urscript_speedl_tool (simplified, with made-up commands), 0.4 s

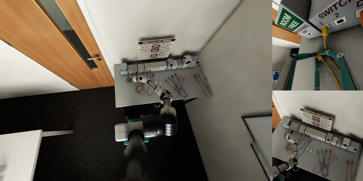R -123 1187 634, -68 64 35, 57 77 -29, 10, tips 0 -8 198, 12 4 199, -12 4 199. Base. Camera 1203, 0 93 36, 100 0 0

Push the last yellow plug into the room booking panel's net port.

speedl(in_tool([-0.038, -0.020, 0.019, 0.00, 0.00, 0.00]), a=5)
rq_move(255)
set_thumb([0.000, 0.005, -0.001])
set_index([-0.006, -0.004, -0.003])
set_middle([0.007, -0.003, -0.003])
set_base([0.000, 0.000, 0.000])
